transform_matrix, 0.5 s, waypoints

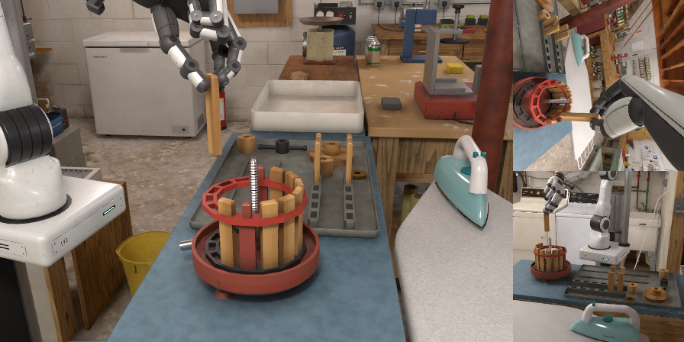R 584 -102 368, 47 -38 -79, 67 74 5, 7, tips 21 52 177, 34 80 178, 9 82 178, -15 61 79, -31 59 72. Base. Camera 941 -816 538, -34 86 -38, 93 36 -2
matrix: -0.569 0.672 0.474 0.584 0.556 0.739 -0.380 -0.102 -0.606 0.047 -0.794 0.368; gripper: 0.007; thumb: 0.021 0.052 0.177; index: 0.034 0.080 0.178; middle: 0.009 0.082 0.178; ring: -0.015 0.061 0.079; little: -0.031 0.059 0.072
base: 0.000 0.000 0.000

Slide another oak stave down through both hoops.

matrix: -0.577 0.656 0.486 0.584 0.548 0.752 -0.365 -0.114 -0.606 0.056 -0.794 0.236; gripper: 0.000; thumb: 0.022 0.063 0.173; index: 0.032 0.073 0.176; middle: 0.009 0.077 0.176; ring: -0.015 0.062 0.079; little: -0.030 0.059 0.073
